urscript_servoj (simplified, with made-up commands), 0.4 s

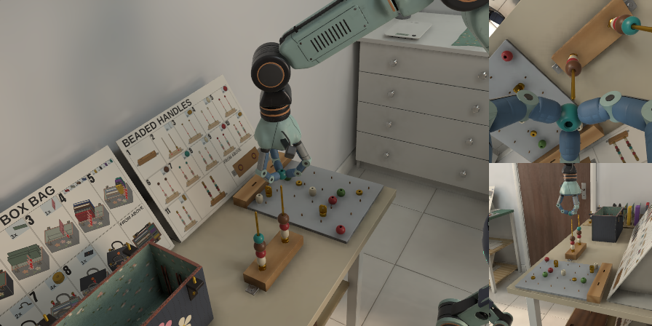R joints -16 25 87 -3 61 13, 503 143 1021, -2 -1 -100, 100 7 -2, 17, tips 0 -17 132, 14 8 132, -15 8 132. Torso joints 270. Base. Camera 231 906 1610, 35 -75 -56, -93 -36 -10
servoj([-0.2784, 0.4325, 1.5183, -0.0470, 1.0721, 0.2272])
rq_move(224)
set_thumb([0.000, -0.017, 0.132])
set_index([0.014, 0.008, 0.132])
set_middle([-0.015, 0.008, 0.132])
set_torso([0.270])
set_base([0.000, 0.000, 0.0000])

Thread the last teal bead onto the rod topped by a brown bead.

servoj([-0.2794, 0.4459, 1.5146, -0.0450, 1.0588, 0.2272])
rq_move(250)
set_thumb([0.000, -0.016, 0.131])
set_index([0.010, 0.006, 0.131])
set_middle([-0.012, 0.006, 0.131])
